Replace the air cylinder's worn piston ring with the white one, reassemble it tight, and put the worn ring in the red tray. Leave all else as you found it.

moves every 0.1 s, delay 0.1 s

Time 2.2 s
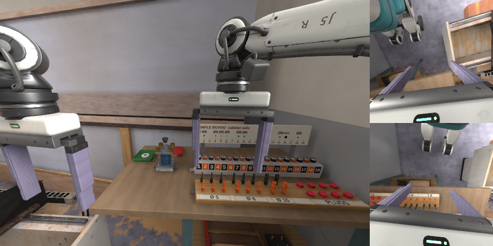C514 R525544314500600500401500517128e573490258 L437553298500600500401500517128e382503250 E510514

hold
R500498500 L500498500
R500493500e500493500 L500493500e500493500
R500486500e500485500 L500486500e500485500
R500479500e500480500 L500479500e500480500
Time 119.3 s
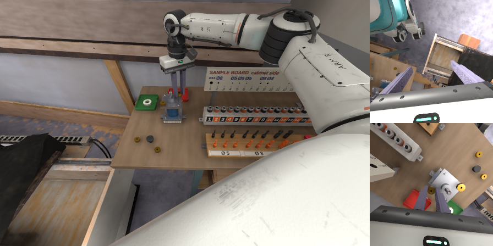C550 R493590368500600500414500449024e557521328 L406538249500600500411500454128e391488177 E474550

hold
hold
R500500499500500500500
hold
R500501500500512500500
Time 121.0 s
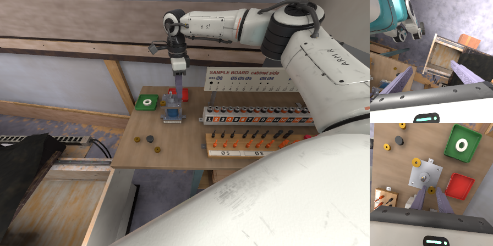C550 R493590369500600500504500600034e556518328 L406538249500600500411500454128e391488177 E474550

R500500500500553501500
R500500500500553501500
R500500500500553500500
R500500500500553500500
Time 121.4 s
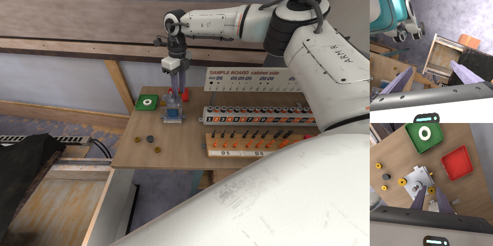C550 R493590369500600500575500566034e556516327 L406538249500600500411500454128e391488177 E474550

R500501500500553500500
R500501500500553500500
R500500500500553500500
R500500500500553500500e497492498
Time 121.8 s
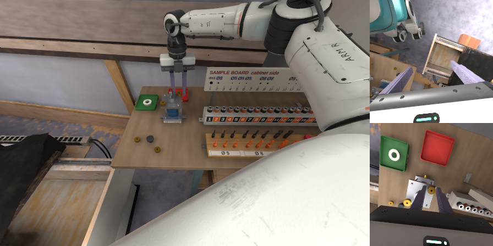C550 R493590368500600500600500492034e555514327 L406538249500600500411500454128e391488177 E474550

R500500500500553500500
R500500500500553500500
R500500500500553500500
R500500500500553500500
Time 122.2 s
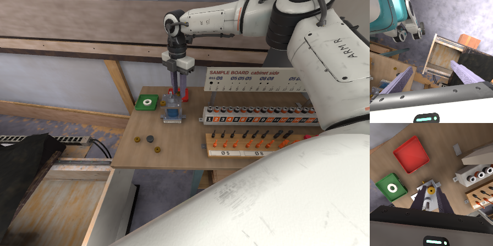C550 R493590369500600500564500423034e554512326 L406538249500600500411500454128e391488177 E474550

R500500499500553500500
R500500500500541500500
R500500500500520500500
hold
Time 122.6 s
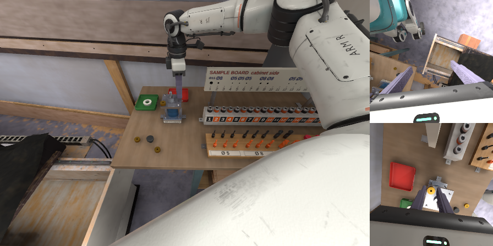C550 R493590369500600500502500400034e554510326 L406538249500600500411500454128e391488177 E474550

hold
R500500500500500500466
hold
hold
hold
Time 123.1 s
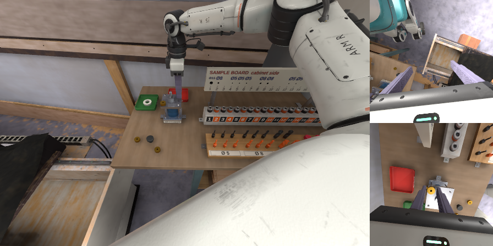C550 R493590368500600500501500400034e554510326 L406538249500600500411500454128e391488177 E474550

hold
hold
R500500500500496500500
R500500500500477500500
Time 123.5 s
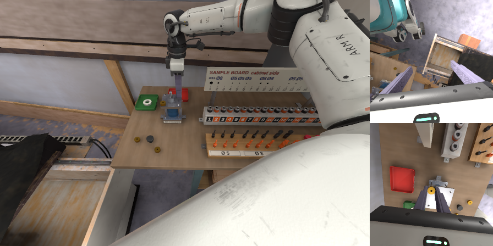C550 R493590369500600500501500400024e554510326 L406538249500600500411500454128e391488177 E474550

R500500500500458500500
R500500500500449500500
R500500500500447500500e501503501
R500500500500447500500
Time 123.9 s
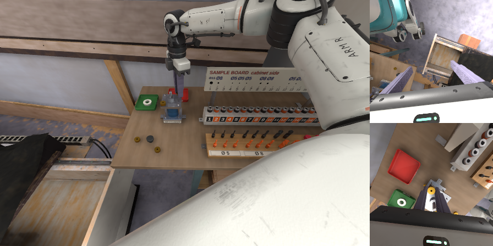C550 R493590369500600500560500420024e555512326 L406538249500600500411500454128e391488177 E474550

R500500500500447499500
R500499500500447500500
R500499500500446500500
R500499500500446500500
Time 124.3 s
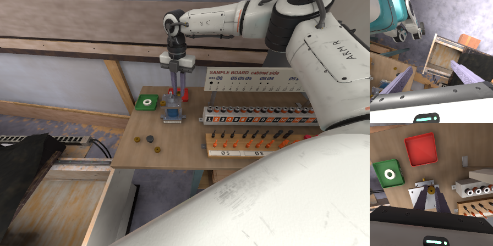C550 R493590369500600500599500487024e555515327 L406538249500600500411500454128e391488177 E474550

R500499500500447500500
R500499500500447500500
R500499500500447500500e501501500
R500499500500447500500
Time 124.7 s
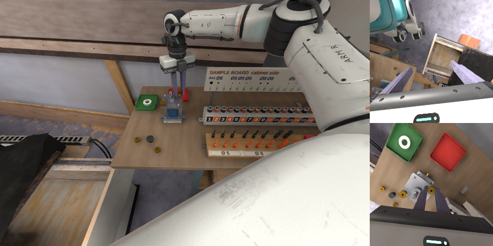C550 R493590369500600500578500563024e556516327 L406538249500600500411500454128e391488177 E474550

R500499500500447500500
R500499500500447500500
R500499500500446500500
R500498500500446500500
